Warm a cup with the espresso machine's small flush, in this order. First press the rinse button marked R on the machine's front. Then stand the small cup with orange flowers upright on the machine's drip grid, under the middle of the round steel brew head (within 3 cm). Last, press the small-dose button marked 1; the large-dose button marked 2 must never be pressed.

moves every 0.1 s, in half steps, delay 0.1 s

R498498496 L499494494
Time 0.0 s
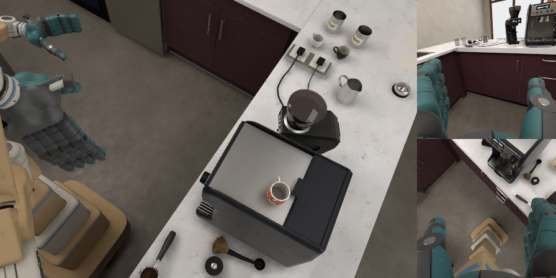C563 R438664345538590521525512404156t500404681i543593684m514593684r486593684l457593684e434636258 L363784518599507486485507401157t500597680i543407683m514407683r486407683l457407683e293737456

R500498498
R502500502502500500500
R503502510504498502500
R504506521504498504500
R507508531505498507500
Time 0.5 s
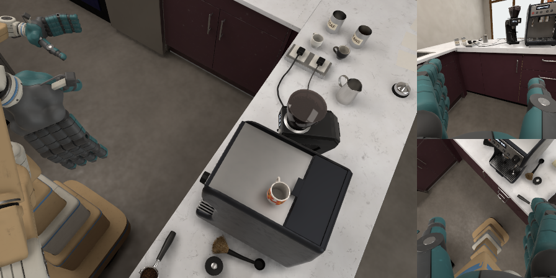C563 R439664348537590523525514404156t500404681i543593684m514593684r486593684l457593684e436636259 L363784518599507486485507401157t500597680i543407683m514407683r486407683l457407683e293737456

R508510541509498507500
R511514549511496507500
R512518556511496509500
R513522564515496514500
R513526570516496516500
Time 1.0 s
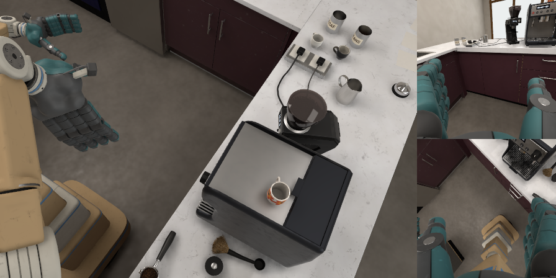C563 R442669363527591532526525407156t500404681i543593684m514593684r486593684l457593684e442634265 L363784518599507486485507401157t500597680i543407683m514407683r486407683l457407683e293737456

R514530576518496516500
R514534576520498516500
R512538578522500520500
R514542580524500523500
R516546578526502523500
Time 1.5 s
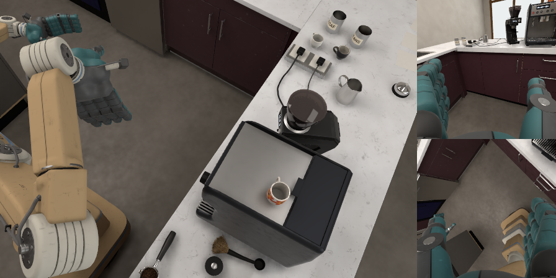C563 R447680386510587548520546413156t500404681i543593684m514593684r486593684l457593684e453638273 L363785518599507486485507401157t500597680i543407683m514407683r486407683l457407683e292737456

R516548574525502525500e549542529
R519552570527504525500e540540524
R519554564527508525500e536544518
R520554554527510527500e533550514
R523554545527512527500e529554507
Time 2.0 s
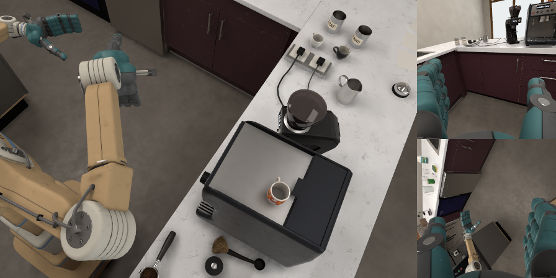C563 R453695407492573568502568427156t500404681i543593684m514593684r486593684l457593684e464650279 L363785518599507486485507401157t500597680i543407683m514407683r486407683l457407683e292737456

R526554537527514527500e526558501
R527554525527516525500 Le511490507
R529554513525516525500
R530552503525518525500
R533550493524520523500
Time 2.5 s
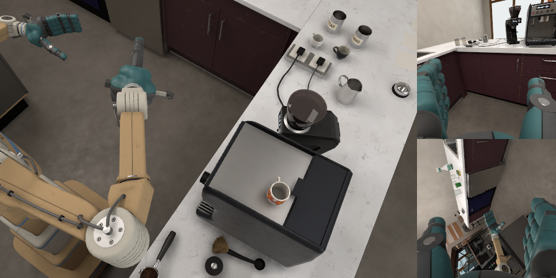C563 R461711417487551585474581448156t500404681i543593684m514593684r486593684l457593684e469666277 L363785518599507486485507401157t500597680i543407683m514407683r486407683l457407683e292737456

R532546483522520520500
R531544475522520518500
R531540469520520516500
R530536463518518516500
R526532461517518514500
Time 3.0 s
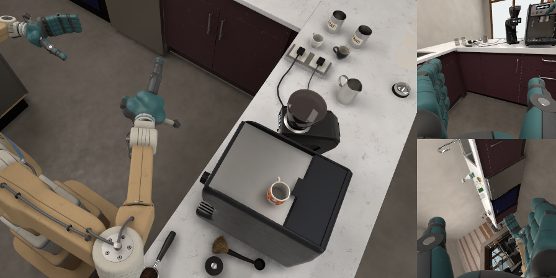C563 R470724412496530595452583472156t500404681i543593684m514593684r486593684l457593684e467679270 L363784518599507486485507401157t500597680i543407683m514407683r486407683l457407683e292737456

R525530458515516512500
R523524458513516509500
R518520460511514509500
R514516463509512507500
R512514467508512505500
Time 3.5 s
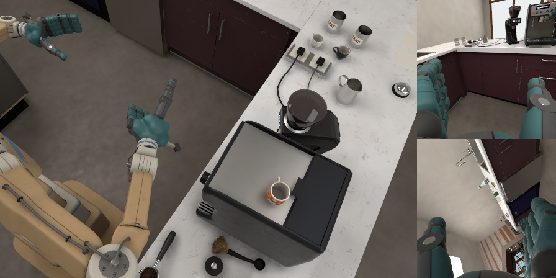C563 R476732402507517598442581490156t500404681i543593684m514593684r486593684l457593684e462685262 L363784518599507486485507401157t500597680i543407683m514407683r486407683l457407683e292737456

R509510471506510505500
R505504476506506503500
R502502484504504500500
R501498490
hold
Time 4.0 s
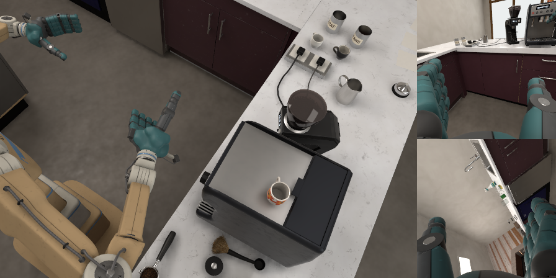C563 R478735397513513598440580497156t500404681i543593684m514593684r486593684l457593684e459688259 L363784518599507486485507401157t500597680i543407683m514407683r486407683l457407683e292737456

hold
hold
hold
R494494495
R493492493
R493490493
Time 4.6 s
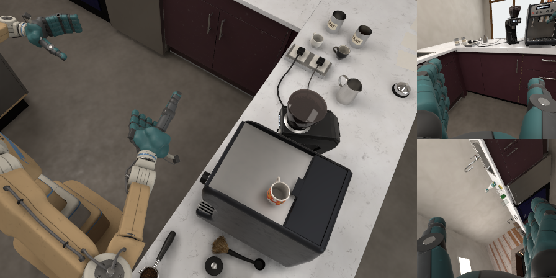C563 R478735397513513598440580497156t500404681i543593684m514593684r486593684l457593684e460686259 L363784518599507486485507401157t500597680i543407683m514407683r486407683l457407683e292737456

hold
R496492498
hold
hold
R499488492507506507500
R503482488515512514500
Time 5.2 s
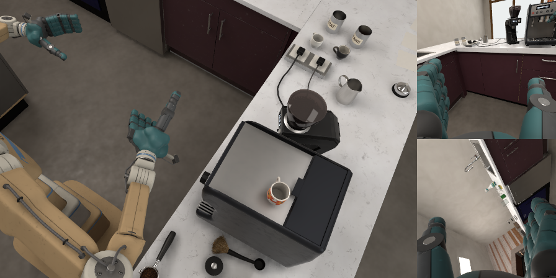C563 R478734397513513598440580497156t500404681i543593684m514593684r486593684l457593684e460685260 L363784518599507486485507401157t500597680i543407683m514407683r486407683l457407683e292737456

R506478483522520518500
R508476479530526523500
R513478471531530527500
R518484468531532529500
R522494464527534531500
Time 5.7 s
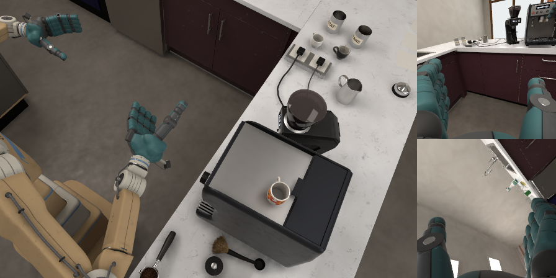C563 R481729392534494594428562531156t500404681i543593684m514593684r486593684l457593684e446710251 L363784517599507486485507401157t500597680i543407683m514407683r486407683l457407683e292737456

R522502462527536533500
R519512458525534533500
R515520455520534534500
R508530459518532538500
R502538462516530540500
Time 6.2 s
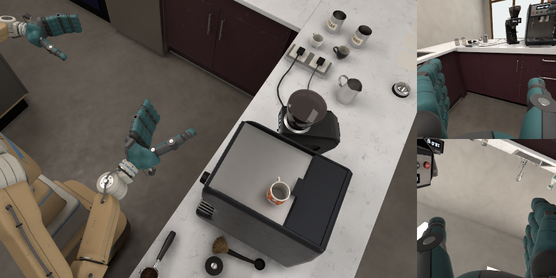C563 R487733381566490575429527566156t500404681i543593684m514593684r486593684l457593684e423737251 L363784518599507486485507401157t500597680i543407683m514407683r486407683l457407683e292737456

R495538467512524536500
R493534475511518529500
R494528483508514523500
R495518489504510517500
R497508494
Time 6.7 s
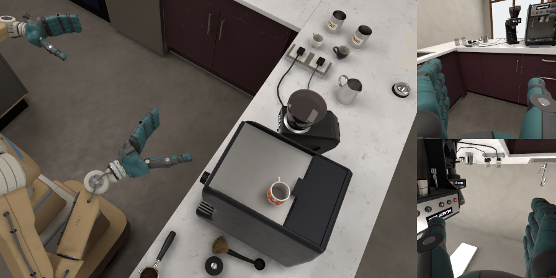C563 R486743375580502561439501580156t500404681i543593684m514593684r486593684l457593684e407750256 L363784518599507486485507401157t500597680i543407683m514407683r486407683l457407683e292737456

hold
hold
hold
hold
hold
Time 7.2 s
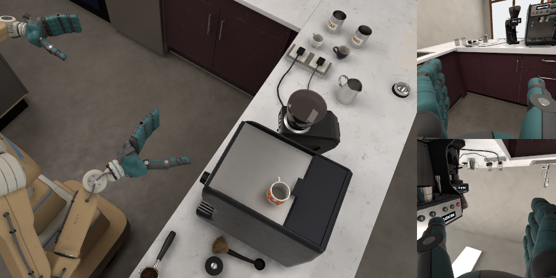C563 R486744374581504559441498581156t500404681i543593684m514593684r486593684l457593684e404751257 L363784518599507486485507401157t500597680i543407683m514407683r486407683l457407683e292737456

R500500496
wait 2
R500498498
hold
R502498498502500502500t500502500i500498500m500498500r500498500l500498500
R516504498503502506500t500507500i500492500m500492500r500492500l500492500
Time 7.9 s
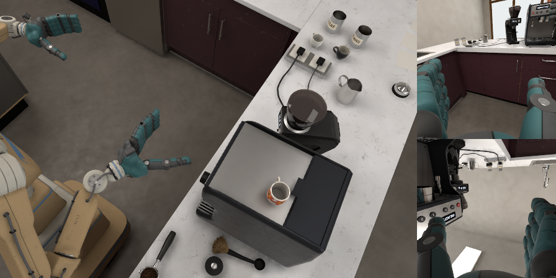C563 R486744374580505559441498581156t500404681i543593684m514593684r486593684l457593684e405751257 L363784518599507486485507401157t500597680i543407683m514407683r486407683l457407683e292737456

R537512496507508511500t500511500i500488500m500488500r500488500l500488500
R559520494510516521500t500511500i500489500m500489500r500489500l500489500
R573524492513524530500t500510499i500489500m500489500r500489500l500489500
R566518487512532534500t500509499i500496500m500496500r500496500l500496500
R551510479510538533500t500505499i500496499m500496499r500496499l500496499
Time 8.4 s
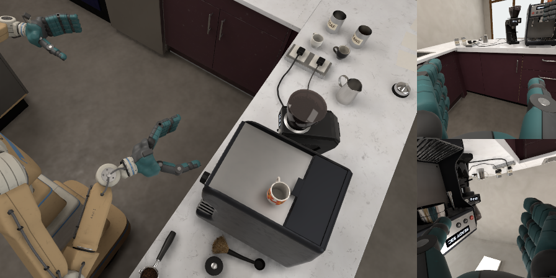C563 R502750373587517545458478588132t500419681i543577684m514577684r486577684l457577684e422749263 L363784518599507486485507401157t500597680i543407683m514407683r486407683l457407683e293737456

R531502475509540533500t500503499i500497499m500497499r500497499l500497499
R519498472507542533500t500501500i500500499m500500499r500500499l500500499
R511494471505542531500t500508502i500497501m500497501r500497501l500497501
R509492473505540531500t500501500i500498500m500498500r500498500l500498500
R507492473503538528500t500505501i500496501m500496501r500496501l500496501
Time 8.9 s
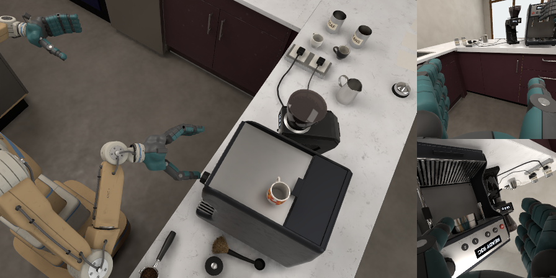C563 R508751365590542514502465594123t500424681i543573684m514573684r486573684l457573684e438751278 L363785518599507486485507401157t500597680i543407683m514407683r486407683l457407683e292737456

R507492473501536524500t500509501i500495501m500495501r500495501l500495501
R509494475502532522500t500499499i500501500m500501500r500501500l500501500
R513494475502528520500
R521496474500522516500
R529500475501516510500
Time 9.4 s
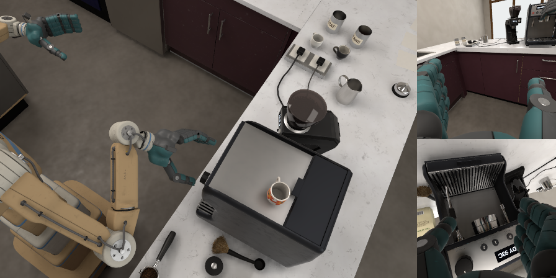C563 R512750359581558491534466588122t500425681i543573684m514573684r486573684l457573684e454742287 L363785518599507486485507401157t500597680i543407683m514407683r486407683l457407683e292737456

R530504481
R528504487500498500500
R521502492498496498500
R513502493498496498500
R509500495500498498500
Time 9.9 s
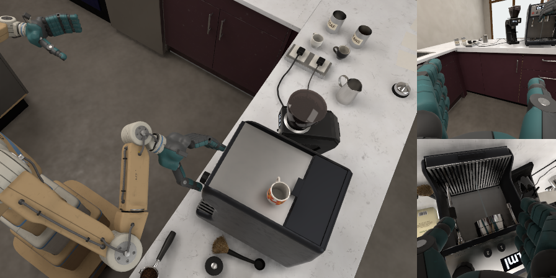C563 R518752356580559490534467588124t500424680i543573684m514573684r486573684l457573684e457735282 L363785518599507486485507401157t500597680i543407683m514407683r486407683l457407683e292737456

hold
hold
hold
R487492505
R472480513502500502500
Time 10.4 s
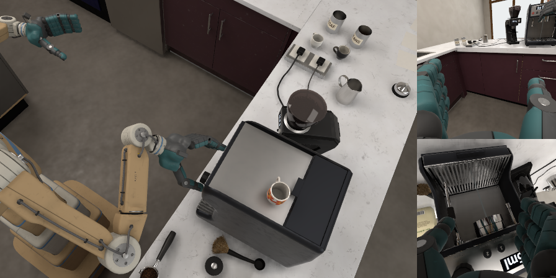C563 R518752356581558491533467588124t500424680i543573684m514573684r486573684l457573684e456736282 L363784518599507486485507401157t500597680i543407683m514407683r486407683l457407683e292737456

R474444517506496503500
R484410514508494501500
R489394511508494501500
R491392507506496501500
R502390502504500500500
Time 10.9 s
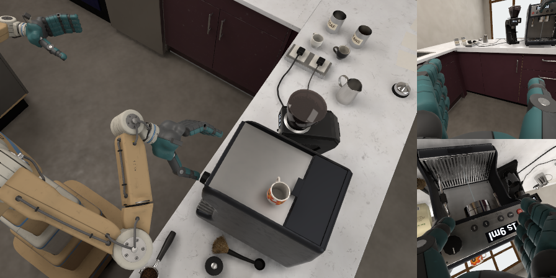C563 R514731361581559498529462588124t500424680i543573684m514573684r486573684l457573684e470711282 L363784518599507486485507401157t500597680i543407683m514407683r486407683l457407683e292737456

R517392496500504500500
R534400484496508500500
R549410473494512499500
R565428461492516497500
R576446452492518495500
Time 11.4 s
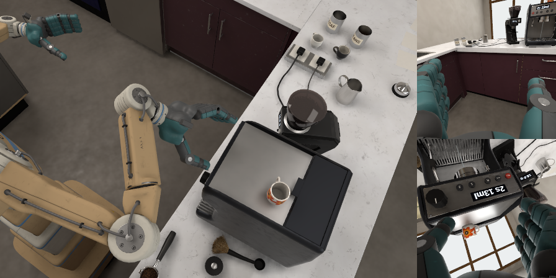C563 R525706357581558489538465586124t500424680i543573684m514573684r486573684l457573684e474682282 L363784518599507486485507401157t500597680i543407683m514407683r486407683l457407683e292737456

R582466444493522493500
R583482439493524491500
R581494436493524493500
R581498434493524491500
R573500439491526491500
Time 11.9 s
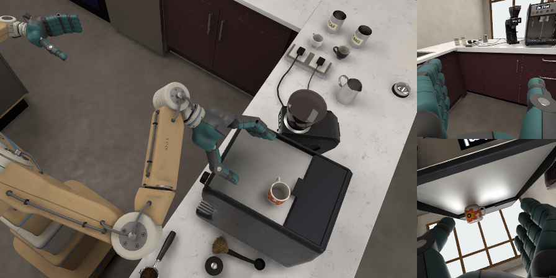C563 R549702341578554467554468578124t500424680i543573684m514573684r486573684l457573684e475687285 L363784518599507486485507401157t500597680i543407683m514407683r486407683l457407683e292737456

R562502446491524491500
R542504462493520493500
R525502473494514495500
R508500485496506496500
R499498494
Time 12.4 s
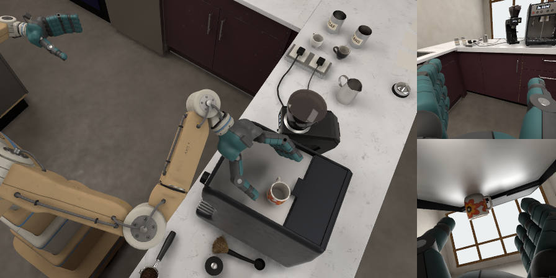C563 R560703332573550452566471570124t500424680i543573684m514573684r486573684l457573684e477697292 L363785518599507486485507401157t500597680i543407683m514407683r486407683l457407683e292737456

hold
hold
hold
hold
R494496495
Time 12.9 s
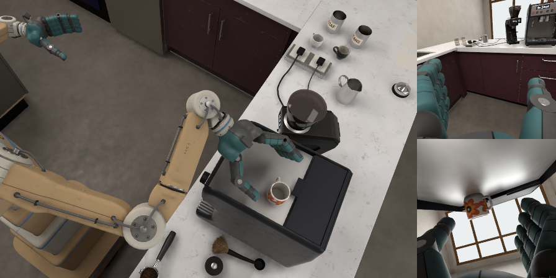C563 R560703332573548452565470570124t500424680i543573684m514573684r486573684l457573684e477698293 L363785518599507486485507401157t500597680i543407683m514407683r486407683l457407683e292737456

R492494495
hold
hold
hold
R504508482498508502500t500503500i500498500m500498500r500498500l500498500
R514520467496516502500t500508500i500492500m500492500r500492500l500492500
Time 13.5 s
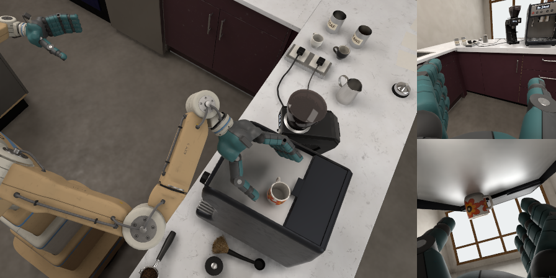C563 R560703332573548452566470569124t500424680i543573684m514573684r486573684l457573684e477698292 L363784518599507486485507401157t500597680i543407683m514407683r486407683l457407683e292737456

R520524464496518502500t500512500i500488500m500488500r500488500l500488500
R522520464494518501500t500512500i500488500m500488500r500488500l500488500
R519514472494516501500t500512500i500488500m500488500r500488500l500488500
R512510481496510502500t500512500i500488500m500488500r500488500l500488500
R503502490498504500500t500512500i500488500m500488500r500488500l500488500
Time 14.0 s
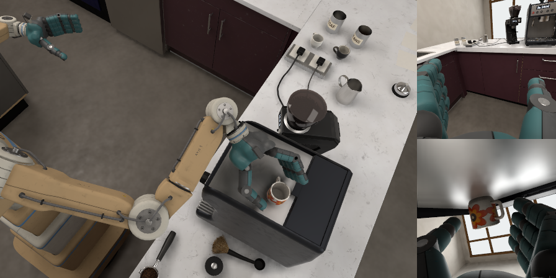C563 R567710323562548438577476559091t500439680i543556684m514556684r486556684l457556684e478706301 L363785518599507486485507401157t500597680i543407683m514407683r486407683l457407683e292737456

R497496494t500512500i500488500m500488500r500488500l500488500
Rt500512500i500488500m500488500r500488500l500488500
Rt500512500i500488500m500488500r500488500l500488500
Rt500512500i500488500m500488500r500488500l500488500
Rt500512500i500487500m500487500r500487500l500487500
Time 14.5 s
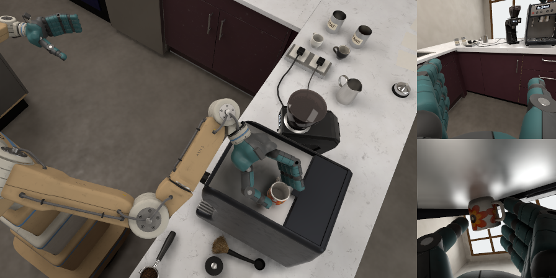C563 R567710322562547437577476559058t500454680i543538684m514538684r486538684l457538684e478706301 L363784518599507486485507401157t500597680i543407683m514407683r486407683l457407683e292737456

Rt500512500i500494500m500494500r500494500l500494500
Rt500507500i500494500m500499500r500494500l500494500
Rt500503499i500499499m500498499r500499499l500499499
Rt500507498i500496499m500496499r500496499l500496499
Rt500513496i500494498m500494498r500494498l500494498
Rt500514496
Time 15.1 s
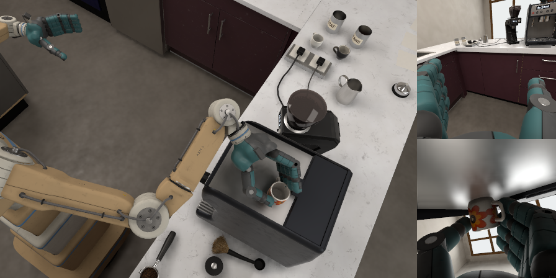C563 R567710322562547438577476559048t500459681i543533684m514533684r486533684l457533684e478706301 L363784518599507486485507401157t500597680i543407683m514407683r486407683l457407683e292737456

Ri500493498m500493498r500493498l500493498
Rt500513497
hold
R494494497
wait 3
R494486495500492500500
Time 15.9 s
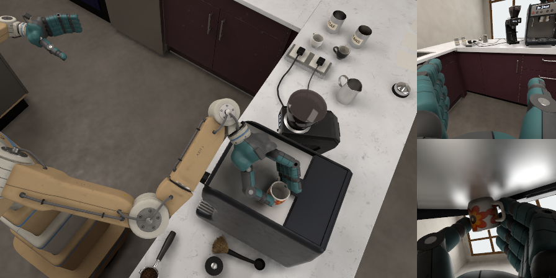C563 R567710322562547437577476559046t500460680i543532683m514532683r486532683l457532683e478706300 L363785518599507486485507401157t500597680i543407683m514407683r486407683l457407683e292737456

R492476495500484500500
R479468504500474500500
R464466518502470500500
R441474542502474500500
R425484560502478500500
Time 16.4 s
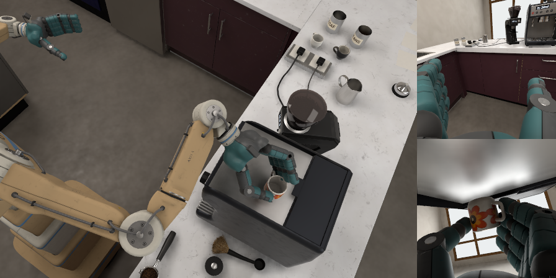C563 R562704326574547451564476573046t500460680i543532683m514532683r486532683l457532683e476695288 L363784517599507486485507401157t500597680i543407683m514407683r486407683l457407683e292737456

R418486570500474502500
R416482567500470502500
R415482561502470502500
R413484559502470502500
R413490559502468500500
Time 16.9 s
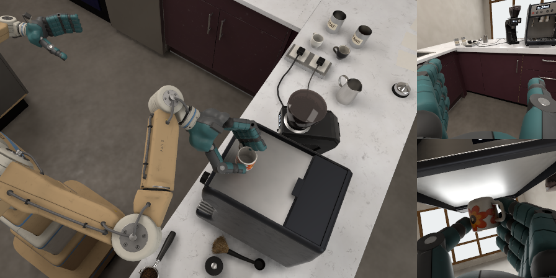C563 R539701348585547474540476588046t500460680i543532683m514532683r486532683l457532683e474686283 L363784518599507486485507401157t500597680i543407683m514407683r486407683l457407683e292737456

R415498559502466500500
R418514556500468502500
R424532550500470502500
R441558540502476502500
R461582528502482500500
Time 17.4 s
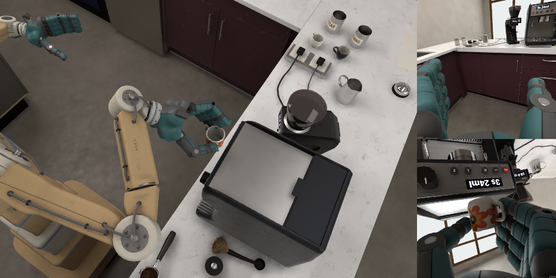C563 R519709364588547499513476596046t500460680i543532683m514532683r486532683l457532683e474697285 L363785518599507486485507401157t500597680i543407683m514407683r486407683l457407683e292737456

R480596518
R491600509502500500500
R498602502500508500500
R502604498500512500500
R506602497500514500500
